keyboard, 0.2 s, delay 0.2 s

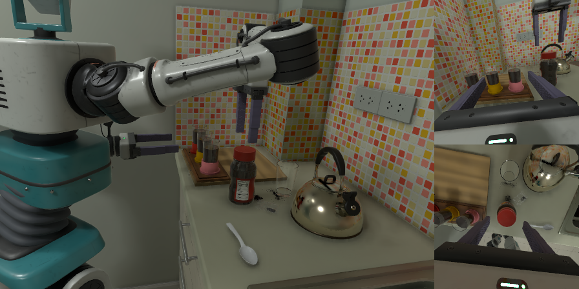R 93 222 783, 0 100 0, 26 0 -97, 92. L -140 306 919, 95 0 32, 32 0 -95, 118. Base. Camera 437, 2 32 95, 100 -5 0

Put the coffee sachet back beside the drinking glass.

R> r1
